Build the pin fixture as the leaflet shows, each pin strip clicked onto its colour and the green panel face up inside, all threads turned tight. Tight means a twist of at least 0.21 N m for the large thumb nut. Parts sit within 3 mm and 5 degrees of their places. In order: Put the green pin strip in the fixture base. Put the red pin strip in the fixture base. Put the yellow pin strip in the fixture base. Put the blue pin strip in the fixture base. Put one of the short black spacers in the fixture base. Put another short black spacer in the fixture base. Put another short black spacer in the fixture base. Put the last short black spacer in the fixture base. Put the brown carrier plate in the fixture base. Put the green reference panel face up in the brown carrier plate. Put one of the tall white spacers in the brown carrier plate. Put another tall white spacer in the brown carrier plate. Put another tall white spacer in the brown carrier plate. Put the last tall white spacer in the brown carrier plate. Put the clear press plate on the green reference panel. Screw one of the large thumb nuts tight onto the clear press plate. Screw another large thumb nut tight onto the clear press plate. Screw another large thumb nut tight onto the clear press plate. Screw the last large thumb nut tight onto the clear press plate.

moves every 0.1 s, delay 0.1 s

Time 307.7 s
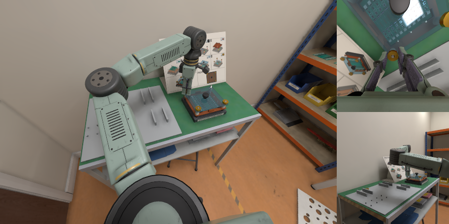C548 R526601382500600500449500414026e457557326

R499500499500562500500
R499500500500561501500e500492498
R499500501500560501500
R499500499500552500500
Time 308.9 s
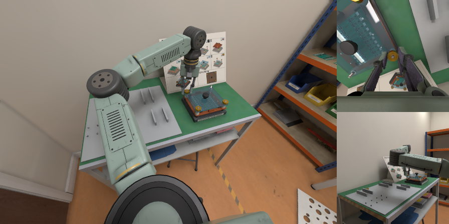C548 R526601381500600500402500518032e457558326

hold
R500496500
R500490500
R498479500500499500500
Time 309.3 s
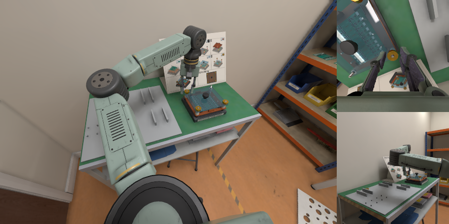C548 R526600381500600500402500518036e457557326

R495469501500497500500
R487468501500491500500
R475477502500483500500
R460487504500474500500
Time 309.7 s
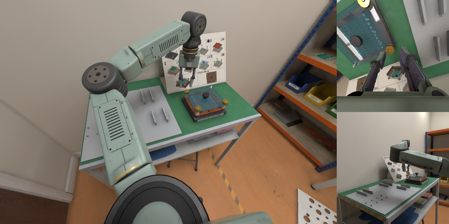C548 R520588382500600500400500506036e455551323

R448495505500466500500
R441499505500461500500
R438501505499459501500
R436500505499457501500
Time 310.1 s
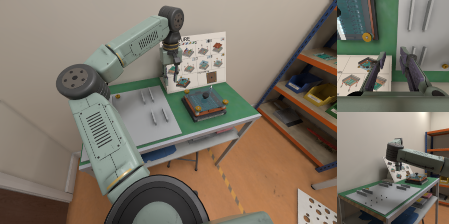C548 R497587384500600500411500454036e444550315

R437500505500457500500
R437500505500458500500
R437501505500458500500
R436505505500457501500
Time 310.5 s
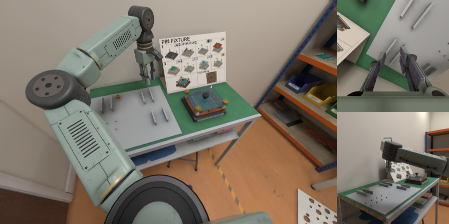C548 R471587386501600500453500412036e435549306

R436511505500457501500
R437522506500458501500
R437532506500458501500
R442538505500462500500
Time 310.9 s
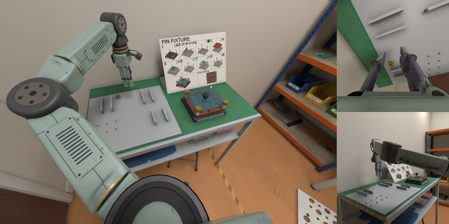C548 R445595388500600499513499401036e429552301

R449539504500466501500
R462533503501474501500
R475523502501483501500
R487512501501491500500
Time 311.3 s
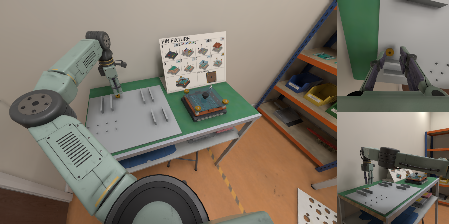C548 R428609389500600500550499413036e426558300

R496504501
R499502500500499501500
hold
hold
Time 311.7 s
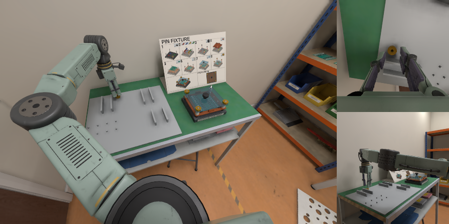C548 R426610389500600500553500415036e426559300

R500503502500501500500
R501507503
R501514502
R500518500
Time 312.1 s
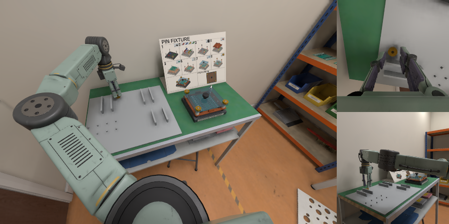C548 R427613390500600500552500415036e426560300

R500516500
R500511500
R500505500
hold
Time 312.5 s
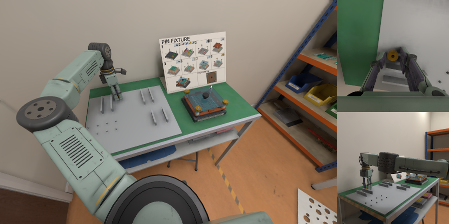C548 R427618390500600500552500415036e426563300

R500500500
hold
R500500500500500500464
hold
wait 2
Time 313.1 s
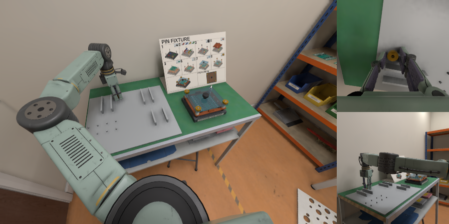C548 R426618390500600500552500415027e426563300

hold
hold
hold
hold
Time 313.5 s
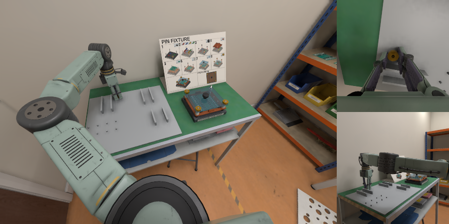C548 R426618390500600500552500415026e426563300

R501499500
R501493500
R502484500500499500500
R509470500500495500500
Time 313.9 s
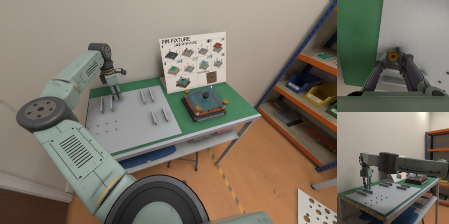C548 R427616390500600500552500415025e426561300

R519459501500489500500
R533453501500480500500
R545456501500472500500
R554466501500466500500
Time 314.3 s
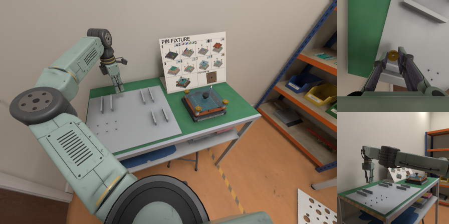C548 R437600390500600500569500428025e430552302

R559479501500462500500e517478510
R563490502500459499500
R564497502500459499500
R563500501500460499500
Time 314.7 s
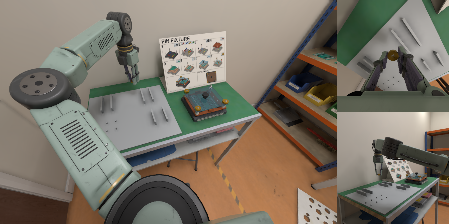C548 R461591391499600500597501474025e437544306

R562501501500460499500
R562500501500459499500
R563500501500459500500e526497520
R564500501500459500500e528502522
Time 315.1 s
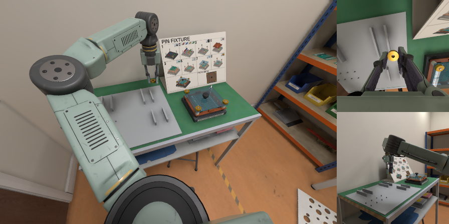C548 R487592391500600500595500531025e447541313

R564500502500459500500e531500521
R564500502500459499500e535496519
R564499501500459499500e536502521
R562500501500460500500e537505519
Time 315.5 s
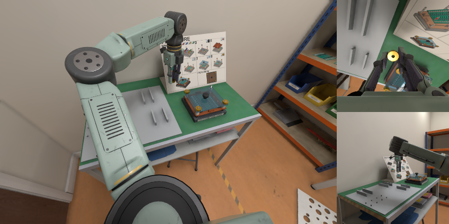C548 R514592392500600499563501578025e461541322

R563500502500459500500e543502518
R563500501501459500500
R562500501501460500500
R558500501501463500500
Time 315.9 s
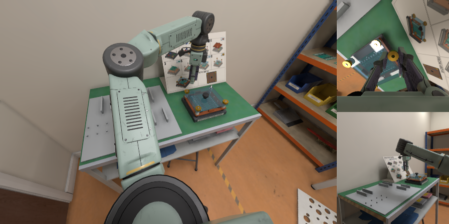C548 R540592393500600500510500599025e480541329

R550501501500467500500
R538504501500475499500
R526507500501482499500
R513509501501491500500
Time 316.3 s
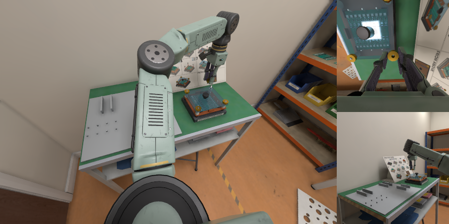C548 R559593393500600499469501595025e495542331

R505508500500497500500
hold
hold
hold
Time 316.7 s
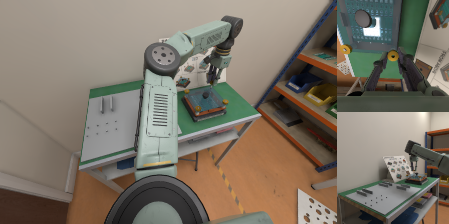C548 R561596393500600500464500593025e496543331

R500500500
hold
R500502500
R500503499
R500505499
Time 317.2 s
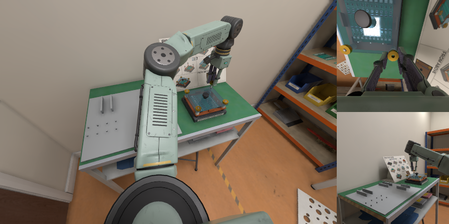C548 R561596393500600500464500593025e495543331

R500507500
R500510500
R500512500
R500509500
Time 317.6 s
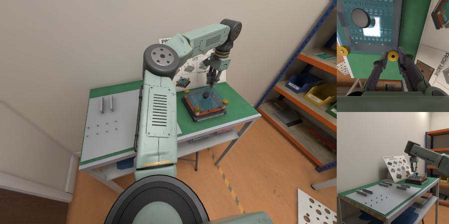C548 R561599393500600500464500593025e494544332

hold
hold
R500502500500514500500
R500502500500530500500
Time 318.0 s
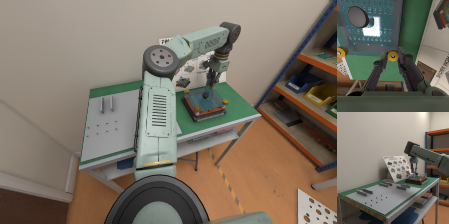C548 R561600393500600500465500594025e494545332

R500503500500545500500
R500503500500554500500
R500503500500559500500
R500503500500560500500
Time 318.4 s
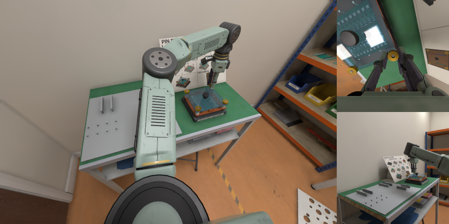C548 R561600393500600500530500596025e494547333

R500503500500561500500
R500503500500561500500
R500503500500560500500
R500503500500560500500
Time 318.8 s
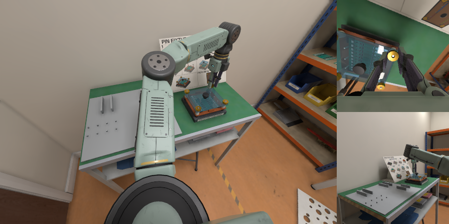C548 R561600393500600500591500541025e493550334

R500503500500560500500
R500503500500560500500
R500503500500560500500
R501503500500560500500
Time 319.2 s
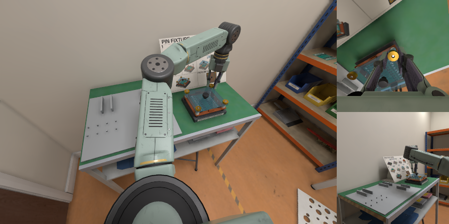C548 R561600393500600500592500460025e493552334

R501503500500561500500
R501503500499560500500
R501503500500561500500
R501503500500561500500
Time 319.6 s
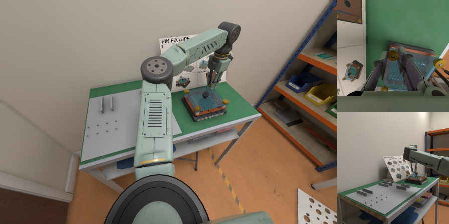C548 R561600393500600500531500405025e493554335

R501503500500561500500
R501503499500559500500
R501503499500561500500
R501503499500561501500
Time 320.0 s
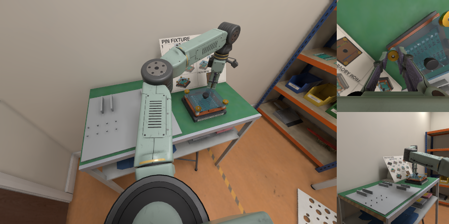C548 R561601393500600500450500414025e493555335

R500503499500562501500
R500503499500561500500
R500503499499561500500
R500503499499561501500
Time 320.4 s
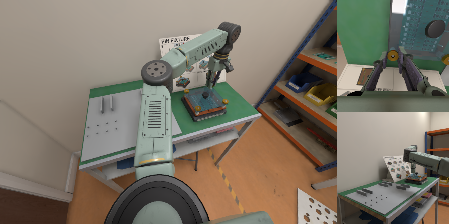C548 R561601393500600501402500481025e493557336

R500503499500561500500
R500503499500556500500
R500503499500538501500
hold
